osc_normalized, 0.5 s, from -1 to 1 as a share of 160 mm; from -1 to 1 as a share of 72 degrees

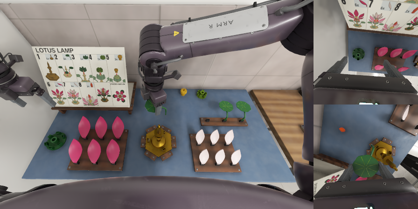R 435 17 192, 1 3 -100, -89 -46 -2, 72. L 416 474 231, 0 0 -100, 0 -100 0, 110. Base. Head 0 54. Camera 128 3 627, 58 0 -81, 0 -100 0

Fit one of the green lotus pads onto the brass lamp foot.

[-0.470, 0.453, -0.230, 0.002, -0.001, 0.026, -0.13, 0.000, 0.000, 0.000, 0.000, 0.000, 0.000, -1.00, 0.000, 0.000, 0.000, 0.000, 0.000]
